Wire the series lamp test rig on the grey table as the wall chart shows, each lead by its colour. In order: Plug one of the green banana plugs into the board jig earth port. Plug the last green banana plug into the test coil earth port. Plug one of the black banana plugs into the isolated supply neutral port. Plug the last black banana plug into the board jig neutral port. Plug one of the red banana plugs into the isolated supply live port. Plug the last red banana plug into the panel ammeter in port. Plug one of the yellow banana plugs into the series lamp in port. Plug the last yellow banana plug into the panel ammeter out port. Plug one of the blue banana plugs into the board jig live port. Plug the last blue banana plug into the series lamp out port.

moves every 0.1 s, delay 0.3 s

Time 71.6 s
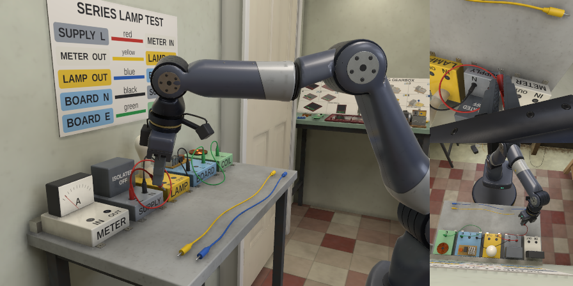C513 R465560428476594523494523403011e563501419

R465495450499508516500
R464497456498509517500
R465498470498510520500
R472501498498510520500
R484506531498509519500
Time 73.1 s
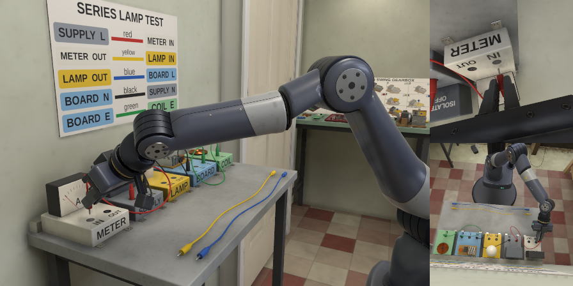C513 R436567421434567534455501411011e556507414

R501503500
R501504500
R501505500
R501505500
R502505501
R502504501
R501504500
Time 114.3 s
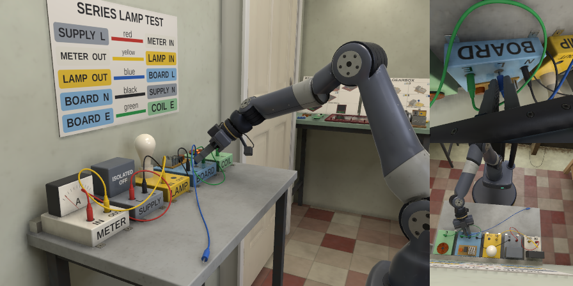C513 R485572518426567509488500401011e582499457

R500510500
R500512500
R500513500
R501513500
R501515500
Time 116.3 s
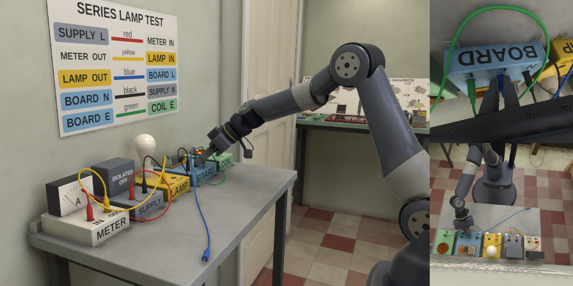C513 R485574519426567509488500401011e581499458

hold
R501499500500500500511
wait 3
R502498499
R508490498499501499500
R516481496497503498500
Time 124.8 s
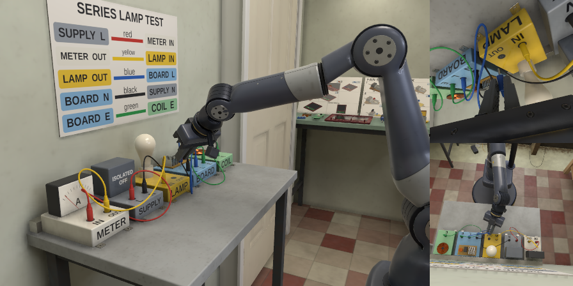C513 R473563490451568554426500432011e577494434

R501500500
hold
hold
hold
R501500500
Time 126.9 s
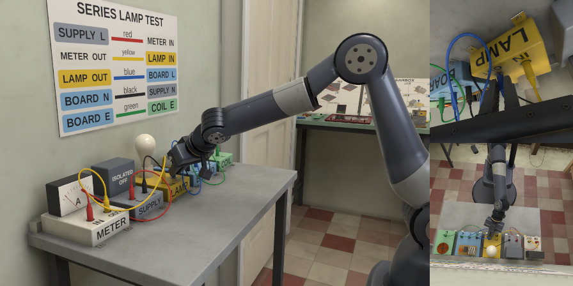C513 R471573490449566555427500432011e573496436

R501517501
R500500501500500500500
R500501501499500498500
hold
hold
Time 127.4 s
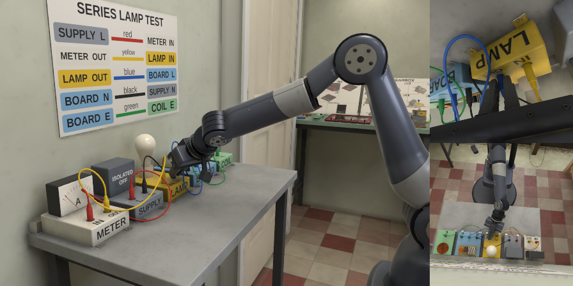C513 R471574490448565555427499432011e573496435

hold
hold
R501501500499500499500
R501499500
R501498500499500499500
hold
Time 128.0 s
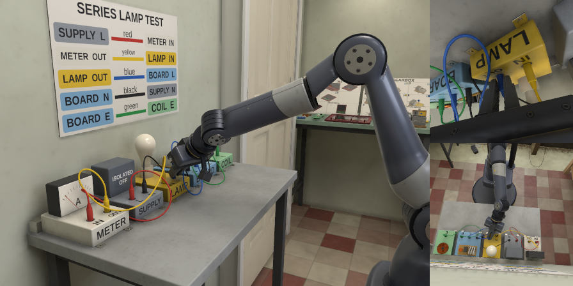C513 R471574490449566555427500432011e573496436

R501497500
hold
hold
R501499500
hold
hold
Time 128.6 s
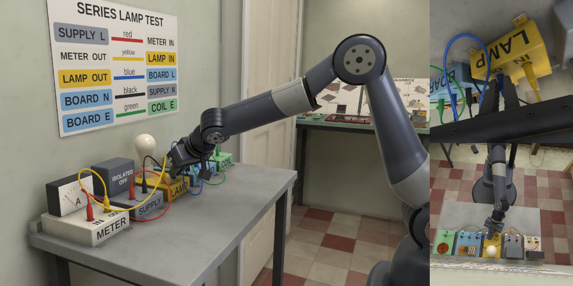C513 R471574490450567554427500432011e573496436

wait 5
R501499500500500500511
hold
hold
hold
R502498499
R507489494
R514479488
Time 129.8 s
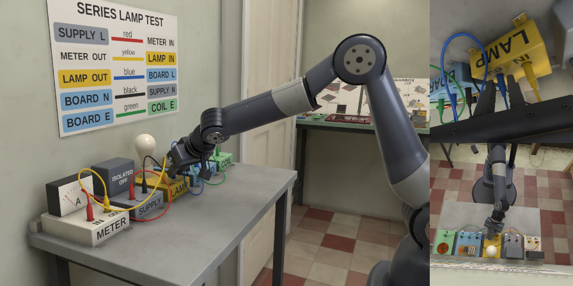C513 R471573490450567554427500432022e572496436

R524469483
R532464480
R538462479
R540464479
R536470482
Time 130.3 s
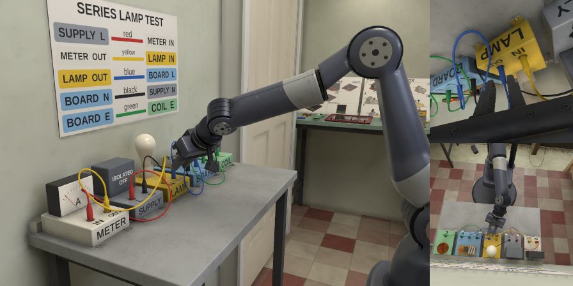C513 R480561483449567554427500432022e585490430

R532474485
R524480489
R516487493
R508494497
hold
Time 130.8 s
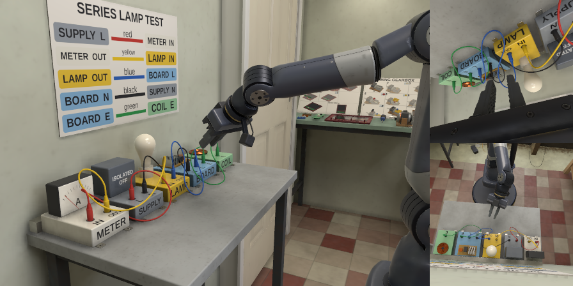C513 R497546474449567554427500432022e608485424

hold
hold
hold
R501499500
hold
hold
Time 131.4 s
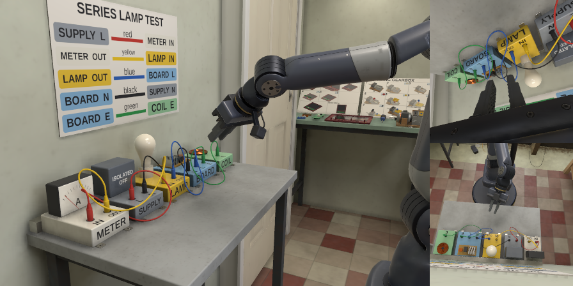C513 R500544473450567554427500432022e610485423

hold
hold
hold
hold
hold
hold
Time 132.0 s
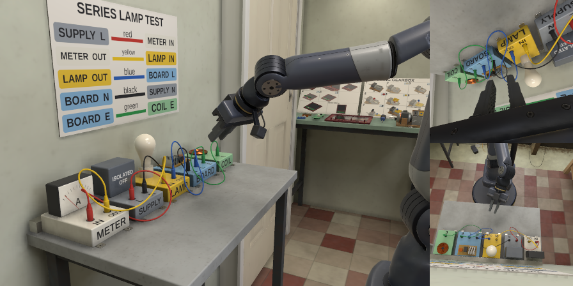C513 R500544472450567554427500432022e610485423

hold
hold
hold
hold
hold
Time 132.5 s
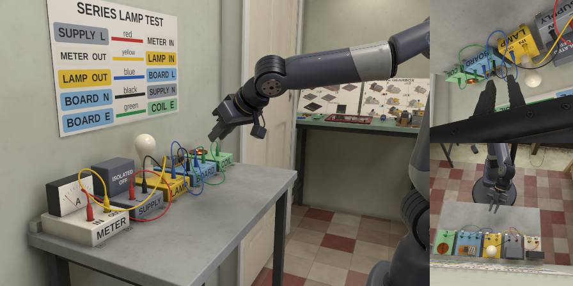C513 R500544472450567554427500432022e610485423

done
